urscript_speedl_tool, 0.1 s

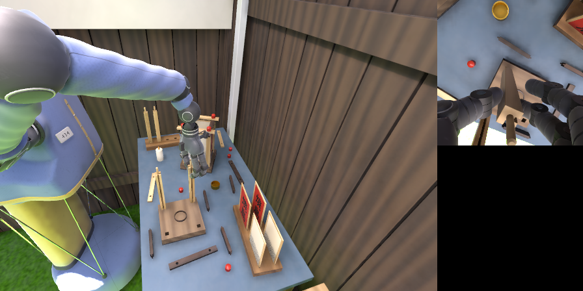R -77 619 654, 2 100 -4, 66 -4 -75, 21, tips 0 -21 176, 15 29 178, -15 16 178. Base. Camera 1626, 3 60 80, 100 -5 0

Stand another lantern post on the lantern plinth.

speedl(in_tool([0.001, 0.003, 0.022, 0.00, 0.00, 0.00]), a=5)
rq_move(245)
set_thumb([0.000, 0.000, 0.000])
set_index([0.000, 0.000, 0.000])
set_middle([0.000, 0.000, 0.000])
set_base([0.000, 0.000, 0.00])
